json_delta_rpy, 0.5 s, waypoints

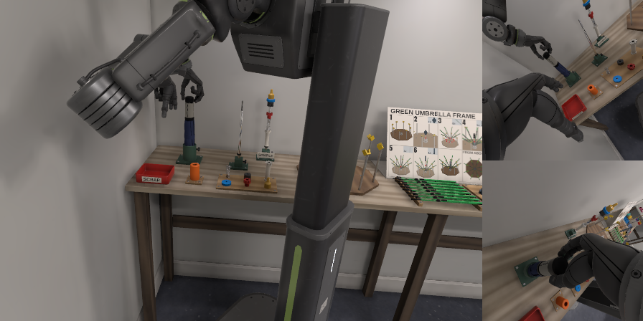R 552 -132 268, 10 19 -98, -44 -87 -22, 38, tips 13 14 105, 20 65 106, 5 64 106, -8 33 56, -18 33 50. L 356 130 302, 0 0 -100, -58 81 0, 81, tips 13 11 103, 20 -89 104, 5 -90 105, -8 -34 55, -18 -33 50. Base. Camera -380 720 545, 56 -73 -39, -77 -63 6

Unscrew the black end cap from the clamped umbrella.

{"right": {"position": {"x": 0.7, "y": 0.5, "z": 0.4}, "rotation": {"roll": 0.1, "pitch": -0.1, "yaw": 3.4}, "grip": 0.18, "thumb": {"thumb_x": 0.0, "thumb_y": 6.9, "thumb_z": 0.0}, "index": {"index_x": 0.0, "index_y": -7.1, "index_z": 0.0}, "middle": {"middle_x": 0.0, "middle_y": -7.3, "middle_z": 0.0}, "ring": {"ring_x": -0.1, "ring_y": -0.1, "ring_z": -0.1}, "little": {"little_x": 0.2, "little_y": 0.0, "little_z": 0.1}}, "left": {"position": {"x": 0.3, "y": 0.2, "z": 0.0}, "rotation": {"roll": -0.1, "pitch": 0.0, "yaw": 0.0}, "thumb": {"thumb_x": -0.1, "thumb_y": -0.3, "thumb_z": 0.1}, "index": {"index_x": 0.1, "index_y": -0.1, "index_z": 0.0}, "middle": {"middle_x": 0.1, "middle_y": 0.0, "middle_z": 0.0}, "ring": {"ring_x": 0.0, "ring_y": 0.0, "ring_z": 0.8}, "little": {"little_x": 0.2, "little_y": 0.0, "little_z": -0.2}}, "base": {"forward": 0.1, "left": -0.1, "turn_left": 0.0}}
